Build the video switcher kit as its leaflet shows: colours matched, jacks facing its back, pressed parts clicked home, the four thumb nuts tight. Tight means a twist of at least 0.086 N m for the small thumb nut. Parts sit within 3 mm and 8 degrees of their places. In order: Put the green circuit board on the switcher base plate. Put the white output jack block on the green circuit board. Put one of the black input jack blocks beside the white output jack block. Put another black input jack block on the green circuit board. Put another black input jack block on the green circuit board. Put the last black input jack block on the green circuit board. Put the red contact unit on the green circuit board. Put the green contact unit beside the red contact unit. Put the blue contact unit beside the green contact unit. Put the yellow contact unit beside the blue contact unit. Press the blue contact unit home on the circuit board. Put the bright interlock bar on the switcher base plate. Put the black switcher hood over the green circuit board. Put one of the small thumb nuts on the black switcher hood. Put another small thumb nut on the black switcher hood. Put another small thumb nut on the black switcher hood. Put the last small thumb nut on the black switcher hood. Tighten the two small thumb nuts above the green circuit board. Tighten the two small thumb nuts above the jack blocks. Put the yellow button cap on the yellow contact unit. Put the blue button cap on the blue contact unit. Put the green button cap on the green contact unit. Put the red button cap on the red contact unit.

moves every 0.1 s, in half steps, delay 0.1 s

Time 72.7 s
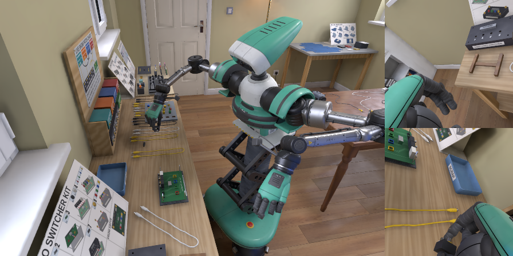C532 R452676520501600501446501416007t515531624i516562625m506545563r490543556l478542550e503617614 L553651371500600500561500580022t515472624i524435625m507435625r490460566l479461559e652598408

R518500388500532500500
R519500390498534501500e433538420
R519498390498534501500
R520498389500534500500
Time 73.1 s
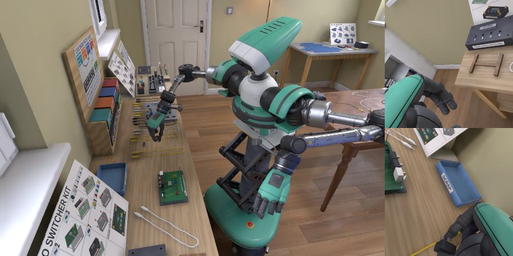C532 R455676499501600500430501428007t515531624i516562625m506545563r490543556l478542550e493623603 L553651371500600500561500580022t515472624i524435625m507435625r490460566l479461559e652598408

R520500389500534500500
R519502390501532502500
R519502390501532502500
R520500389500532500500e479516364
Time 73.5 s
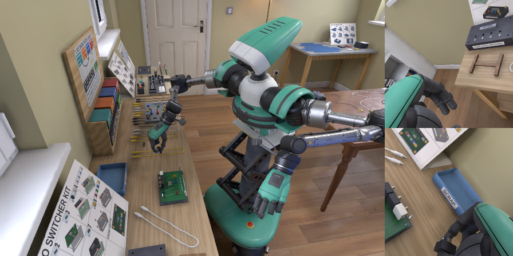C532 R459676476501600501415501447007t515531624i516562625m506545563r490543556l478542550e481631578 L553651371500600500561500580022t515472624i524435625m507435625r490460566l479461559e652598408

R520500389500532500500e492508362
R519500390500532500500e505504363
R519502390500532500500e519502363
R518504393500532500500e532498366
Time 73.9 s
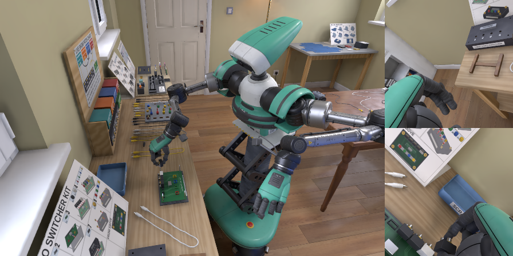C532 R463676452501600501405501468007t515531624i516562625m506545563r490543556l478542550e479634549 L553651371500600500561500580022t515472624i524435625m507435625r490460566l479461559e652598408

R517516405500528500500
R514532425501524502500
R506544457
R503546483498504501500
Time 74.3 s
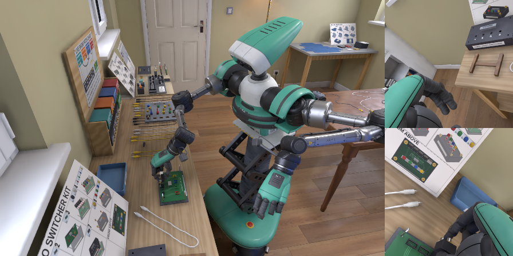C532 R467681433501600501401501488007t515531624i516562625m506545563r490543556l478542550e489635521 L553652371500600500561500580022t515472624i524435625m507435625r490460566l479461559e652598408

R500530500
R499512503
hold
hold
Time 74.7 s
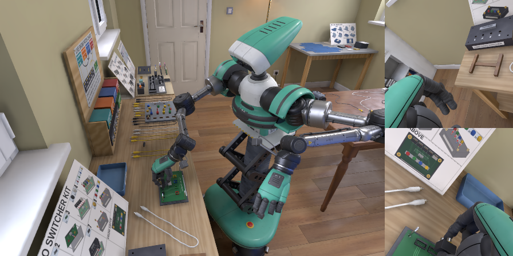C532 R467685433501600500401501488007t515531624i516562625m506545563r490543556l478542550e490637521 L553651371500600500561500580022t515472624i524435625m507435625r490460566l479461559e652598408

hold
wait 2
R498500501
hold
hold
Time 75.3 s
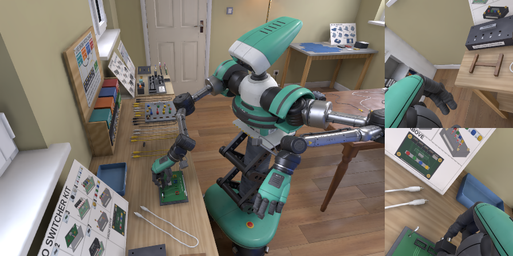C532 R466686433501600501401501488007t515531624i516562625m506545563r490543556l478542550e490637522 L553651371500600500561500580022t515472624i524435625m507435625r490460566l479461559e652598408

hold
R498508501500502500500
R497518502
R498522501499502498500
R501518497
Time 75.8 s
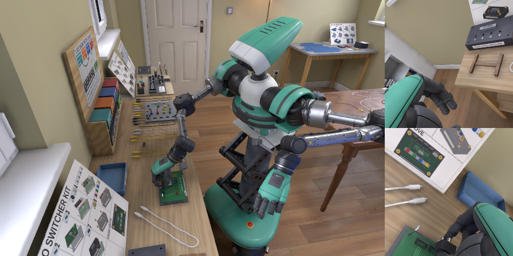C532 R466689433501600500401501489007t515531624i516562625m506545563r490543556l478542550e490638522 L553652371500600500561500580022t515472624i524435625m507435625r490460566l479461559e652598408

R502512499
R499510503
R498506504
R497506502
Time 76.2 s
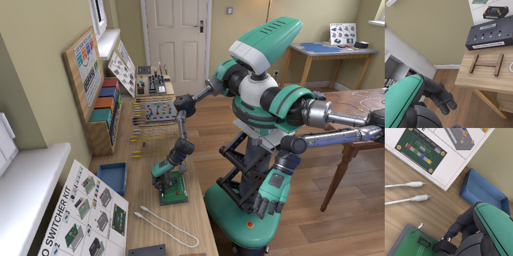C532 R466691433502600500401502489007t515531624i516562625m506545563r490543556l478542550e490639522 L553651371500600500561500580022t515472624i524435625m507435625r490460566l479461559e652598408

R498508501
R500508500
R501508502
hold
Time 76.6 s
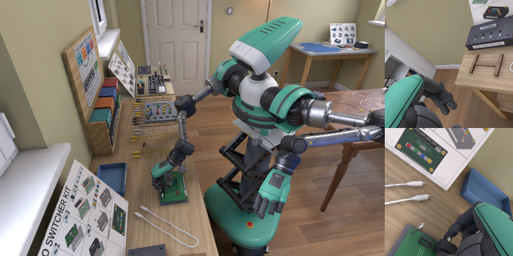C532 R466692433501600500401501489007t515531624i516562625m506545563r490543556l478542550e491640522 L553651371500600500561500580022t515472624i524435625m507435625r490460566l479461559e652598408

hold
R499512503t502516495i503483494l500500501
R499516503t503526490i505474489
R499518503t503530487i505470486
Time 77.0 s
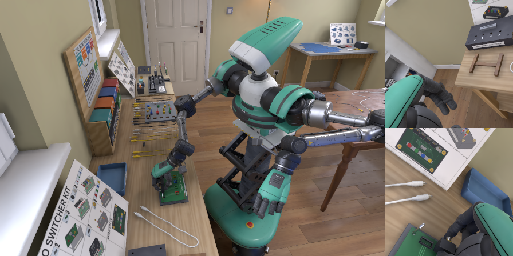C532 R466692433501600499401501489006t516532624i515562625m506545563r490543556l478542551e491640522 L553651371500600500561500580022t515472624i524435625m507435625r490460566l479461559e652598408

R501522504
R501524504
Rl501500500
R499514503e497498499
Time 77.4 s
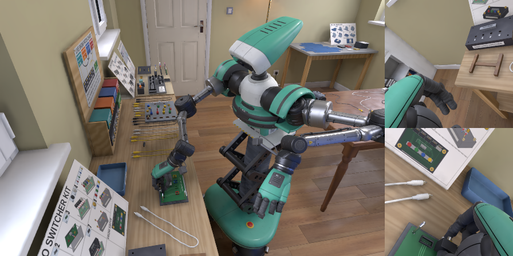C532 R466693433501600499401501489005t516533624i516562625m506545563r490543556l478542551e491640522 L553651372500600500561500580022t515472624i524435625m507435625r490460566l479461559e652598408

R499508503502500499500
R498500501
R498494501
R500492500
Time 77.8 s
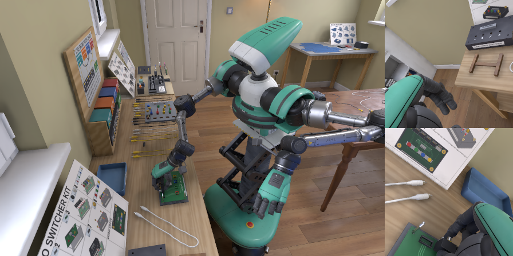C532 R466693433501600500401501489006t516532624i516562625m506545563r490543556l478542551e490639522 L553652371500600500561500580022t515472624i524435625m507435625r490460566l479461559e652598408

R501492502t502523492i504477491m500501499r500501499
Rt501519494i503481493l500500499
R500496500t499514496i500485495
Rt498519493i498482493
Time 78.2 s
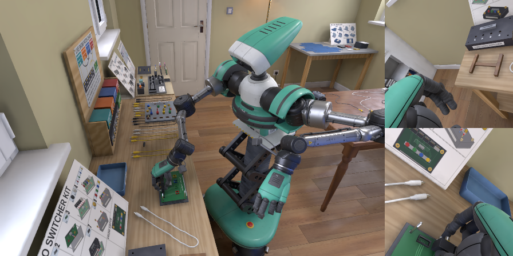C532 R466692433501600500401501489007t518531624i519562625m506546562r490543556l478542551e490639522 L553651372500600500561500580022t515472624i524435625m507435625r490460566l479461559e652598408

Rt500521492i501480492
hold
Rt501514496i502487496
R500500500t501507498i501493498
R500504500t499500500i500499500
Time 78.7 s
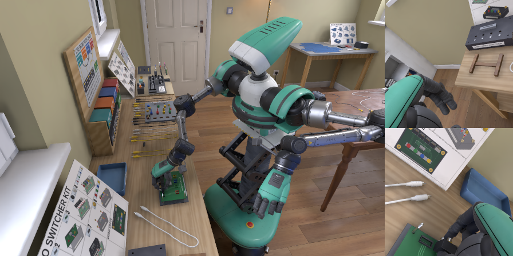C532 R466692433501600500401501489007t515531624i515562625m506546562r490543555l478542550e490639522 L553651371500600500561500580022t515472624i524435625m507435625r490460566l479461559e652598408

Rt500499500i500501500
R501502502t500499500i500501500
R501488502t500499500i500502500
R501462502t500498500i500502500
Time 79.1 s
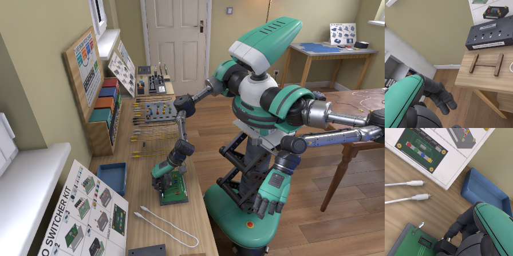C532 R466692433501600500401501489011t515529624i515565626m506546562r490543555l478542550e490639522 L553652371500600500561500580022t515472624i524435625m507435625r490460566l479461559e652598408

R498438508500498500500t500495500i500504500m500500503r500498504l501498502
R493426525500494500500t500496500i500504500m500498506r500499503l501498505
R488440552500486500500i500503500m500498508r500498506l500499504e463478559
R481466581500476500500i500501500m500499504r500499503l500499506e458488597
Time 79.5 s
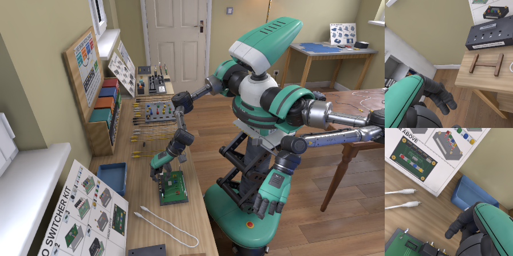C532 R465678438501600499401501484016t515525624i515569626m506544567r490542559l478540554e485635529 L553652371500600500561500580022t515472624i524435625m507435625r490460566l479461559e652598408

R477488601500470500500m500500502r500497504e460498622
R475498608502468499500m500500502r500498503l501499504e472500631
R476502609502468499500r500499503e484496632
R475500608500468500500m500500502e498490635
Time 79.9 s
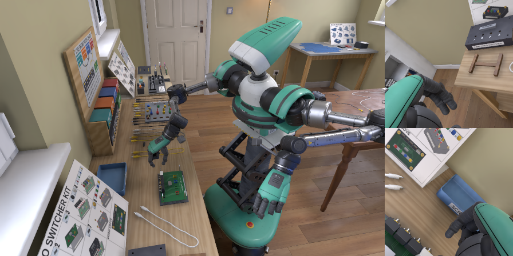C532 R459677460501600500407500462016t515525624i515569626m506543570r490539564l479539559e479634555 L553651371500600500561500580022t515472624i524435625m507435625r490460566l479461559e652598408

R476502609500468500500m500500502r500501502e509486632
R476502609502468499500m500500502
R476502609502468499500m500500502
R475500608500470500500m500500502
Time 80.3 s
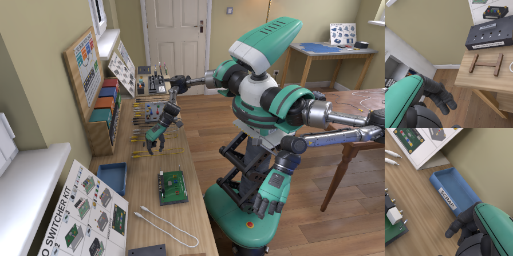C532 R454677483500600500419500442016t515525624i515569626m506543573r490540566l479539559e483630583 L553651371500600500561500580022t515472624i524435625m507435625r490460566l479461559e652598408

R475500608500470500500
R476500606500468500500
R475500608500468500500
R475500608502468499500
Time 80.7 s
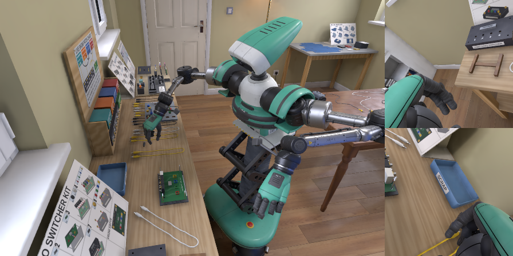C532 R449677505500600500434500425016t515525624i515569626m506543574r490540566l479539559e494623604 L553651371500600500561500580022t515472624i524435625m507435625r490460566l479461559e652598408

R473500606502470499500
R473502606500470500500
R475500608500468500500
R475500608500468500500
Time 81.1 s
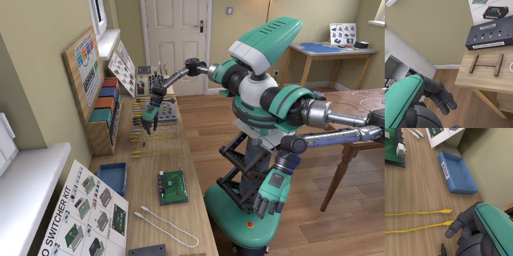C532 R444677528500600500453500412016t515525624i515569626m506543574r490540566l479539559e505616615 L553651371500600500561500580022t515472624i524435625m507435625r490460566l479461559e652598408

R475500608500468500500
R475502608502468499500
R475502608502468499500
R475500608502468499500
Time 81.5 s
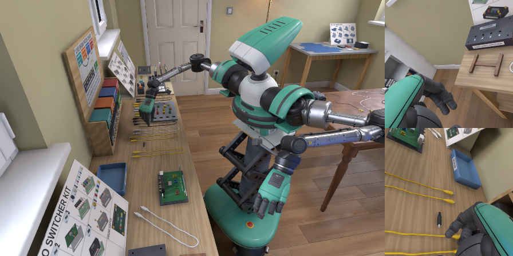C532 R439677548500600500471500404016t515525624i515569626m506543574r490540566l479539559e510613619 L553651371500600500561500580022t515472624i524435625m507435625r490460566l479461559e652598408

R476500606500468500500
R475502605500468500500
R475502605502468499500
R475502605502466499500
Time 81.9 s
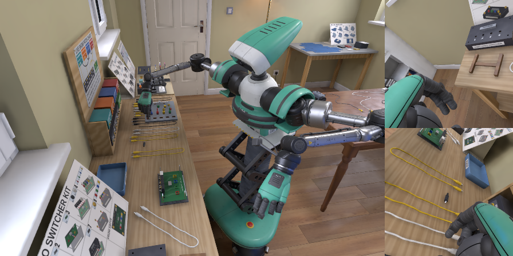C532 R434677571500600499494499400016t515525624i515569626m506543574r490540566l479539559e510612619 L553651371500600500561500580022t515472624i524435625m507435625r490460566l479461559e652598408

R477512596502470499500
R483530577502476499500
R489544551503484501500
R494548523503492501500
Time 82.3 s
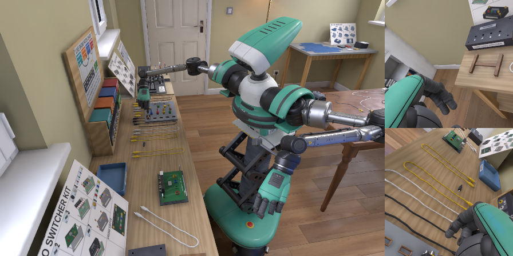C532 R430682590500600499514499401016t515525624i515569626m506543574r490540566l479539559e503618614 L553651371500600500561500580022t515472624i524435625m507435625r490460566l479461559e652598408

R497536507
R500518500
hold
hold
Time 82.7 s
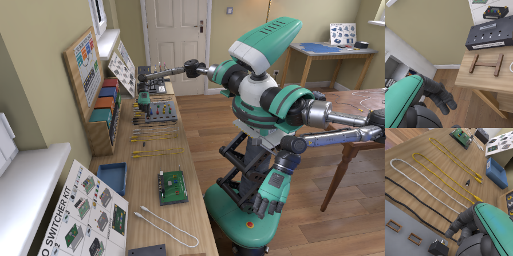C532 R429687591500600500515500401016t515525624i515569626m506543574r490540566l479539559e502620612 L553651371500600500561500580022t515472624i524435625m507435625r490460566l479461559e652598408

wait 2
R499512498
R499524496
R499528496
R499524498
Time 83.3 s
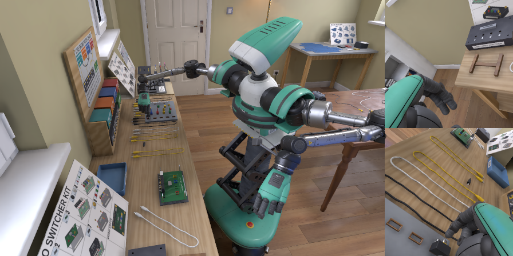C532 R429690591500600500515500401016t515525624i515569626m506543574r490540566l479539559e501621612 L553651371500600500561500580022t515472624i524435625m507435625r490460566l479461559e652598408

R500514500
hold
hold
hold
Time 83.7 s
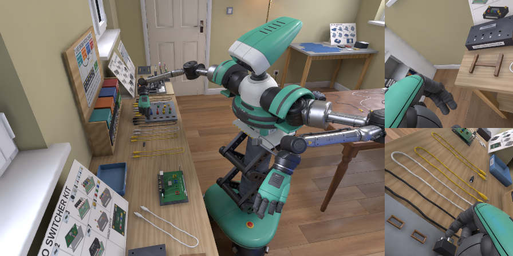C532 R429693590500600500515500401016t515525624i515569626m506543574r490540566l479539559e501622611 L553651371500600500561500580022t515472624i524435625m507435625r490460566l479461559e652598408

hold
Rt500505500i500494500
hold
Rt500505500i500494500
Rt500505500i500494500
Ri500496500
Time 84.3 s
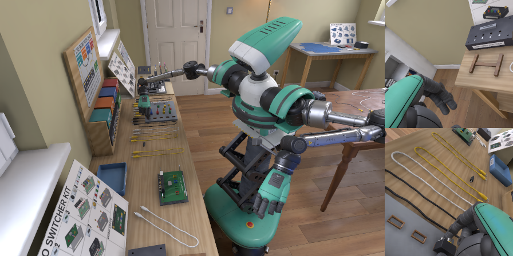C532 R429693590500600500515500401009t515529625i515564626m506543574r490540566l479539559e501622611 L553651371500600500561500580022t515472624i524435625m507435625r490460566l479461559e652598408

Rt500504499i501494498
Rt501509497i502489496m500500497r500501498l500501498
Rt501514495i502485494r500500497l501500497
R500492500i502487495m500500497l501500497
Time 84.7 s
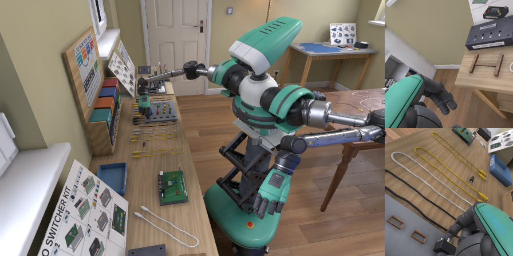C532 R429693590500600500515500401007t515530624i516562625m506543572r490541565l479539558e501622611 L553651371500600500561500580022t515472624i524435625m507435625r490460566l479461559e652598408

R500480500t501515496i502486496m500500497r500500497l501501498
R500468500m500500497r500500497l501500498
R500462500t501515496m500500497l500500498
R500468500m500500497r500500497l500500498
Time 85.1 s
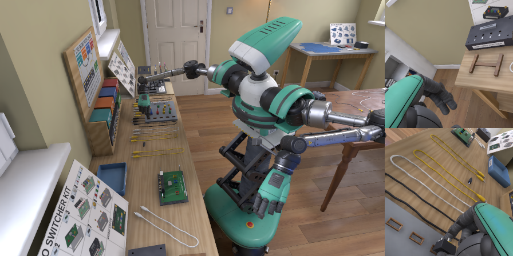C532 R429688590500600500515500401007t515531624i515562626m507543569r490540561l479540555e502620612 L553651371500600500561500580022t515472624i524435625m507435625r490460566l479461559e652598408

hold
Rm500500497r500501497l500501498
hold
hold
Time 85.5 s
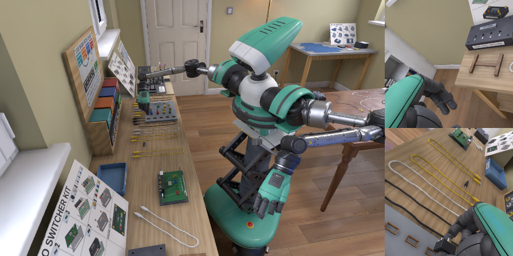C532 R429686590500600500515500401007t515531624i515562626m507544566r490540558l479540553e502620613 L553651371500600500561500580022t515472624i524435625m507435625r490460566l479461559e652598408

R500474500m500501498r499501499l500501499
R502450492
R509444464500510500500
R518458431500520500500m500501499r500501499l500501499
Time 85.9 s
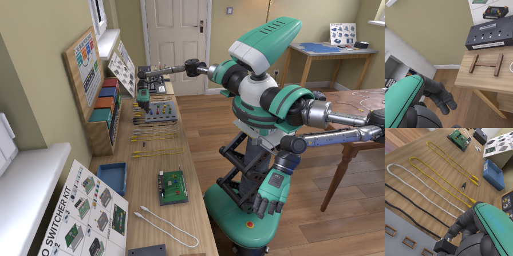C532 R429681590500600500515500401007t515531624i515562626m507544564r490542557l478541552e503618613 L553651371500600500561500580022t515472624i524435625m507435625r490460566l479461559e652598408

R524476408500526500500
R525490395497528499500
R525498392497530499500
R525500392498530501500
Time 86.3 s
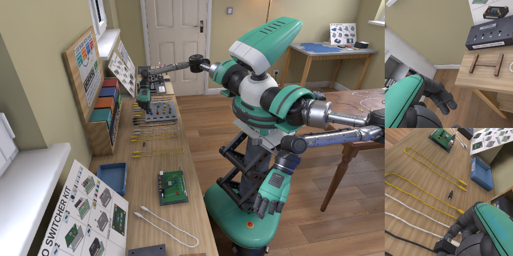C532 R433675572500600501498501400008t515531624i515562626m507545563r490542556l478542551e509613618 L553651371500600500561500580022t515472624i524435625m507435625r490460566l479461559e652598408

R525498392498530501500
R526498390498530501500
R526500390498530501500
R524500391497530499500
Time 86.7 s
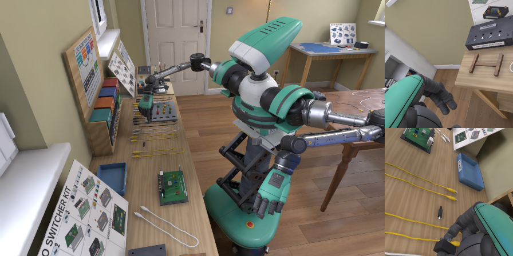C532 R439675547500600501474501404008t515531624i515562626m507545563r490542556l478542551e509613618 L553651371500600500561500580022t515472624i524435625m507435625r490460566l479461559e652598408

R525498392497530499500
R525498392498530501500
R525498392498530501500
R525498392498530501500e452532455
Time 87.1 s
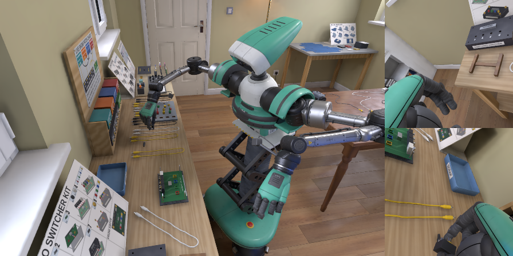C532 R444675527500600500456500410008t515531624i515562626m507545563r490542556l478542551e504617615 L553651371500600500561500580022t515472624i524435625m507435625r490460566l479461559e652598408

R525498392500530500500e447534444
R525498392500530500500
R525500392500530500500
R524500394498530501500
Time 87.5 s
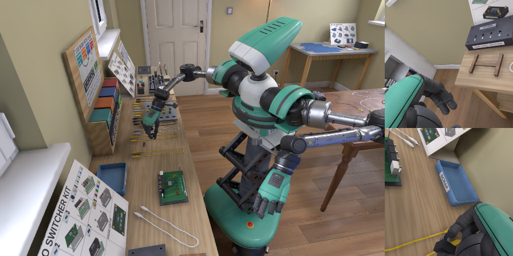C532 R449675504500600500438501422008t515531624i515562626m507545563r490542556l478542551e493625603 L553651371500600500561500580022t515472624i524435625m507435625r490460566l479461559e652598408

R524500394498530501500
R527500394500530500500
R527500394500530500500e467526382
R525500392500530500500
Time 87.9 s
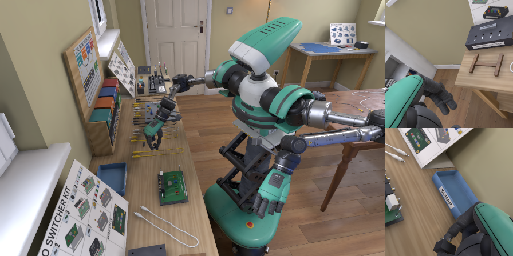C532 R454675481500600500422500437008t515531624i515562626m507545563r490542556l478542551e483634582 L553651371500600500561500580022t515472624i524435625m507435625r490460566l479461559e652598408

R525498392500530500500
R527500394501530502500
R527500394501530502500
R525500392498530501500e518496371
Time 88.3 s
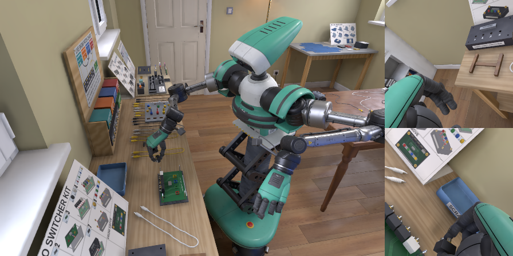C532 R460675456500600501409500458008t515531624i515562626m507545563r490542556l478542551e481638548 L553652371500600500561500580022t515472624i524435625m507435625r490460566l479461559e652598408

R524500394498530501500e529488373
R524502398500528500500e540486375
R523516411500524500500
R518532427498520501500
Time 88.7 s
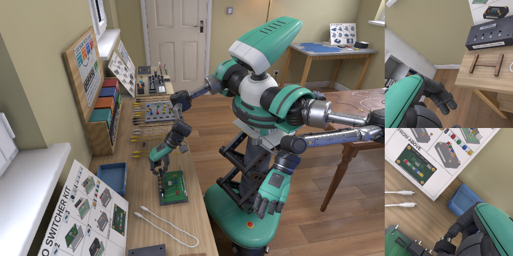C532 R465675436500600501403501476008t515531624i515562626m507545563r490542556l478542551e486636528 L553651371500600500561500580022t515472624i524435625m507435625r490460566l479461559e652598408

R508544458498512501500
R501544484
R499530498500500500500
hold
